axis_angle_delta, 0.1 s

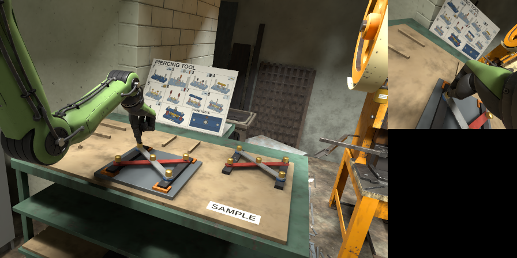R 550 -185 75, 2 0 -100, 100 -9 2, 0, tips 10 39 125, 18 46 124, 7 43 70, -10 41 62. Base. Camera -206 -603 427, 90 28 -34, 33 -94 10

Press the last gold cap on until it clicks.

position: 0.1 0.0 -1.4; rotation: 0.05 0.96 0.26 1.0; gripper: 0.0; thumb: 0.5 1.2 -0.3; index: 0.1 -0.5 -0.2; middle: 0.0 0.0 0.0; ring: 0.0 0.0 -0.1
base: 0.0 0.0 0.0
